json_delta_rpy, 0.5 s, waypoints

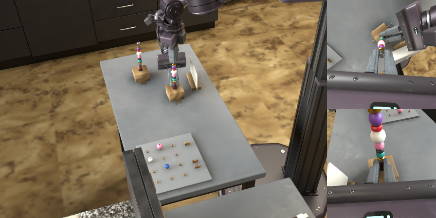R 457 -31 58, -9 86 -50, 99 10 0, 9. L 456 -21 185, 0 0 -100, -41 -91 0, 11. Base. Camera 450 1227 1067, 3 -74 -67, -100 0 -5

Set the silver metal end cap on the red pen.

{"right": {"position": {"x": -0.2, "y": -0.5, "z": 0.0}, "rotation": {"roll": -0.2, "pitch": 0.0, "yaw": 0.0}, "grip": 0.00}, "left": {"position": {"x": -0.2, "y": 0.1, "z": -7.8}, "rotation": {"roll": 0.0, "pitch": -0.1, "yaw": 0.0}, "grip": 0.00}, "base": {"forward": -0.2, "left": 0.0, "turn_left": 0.0}}
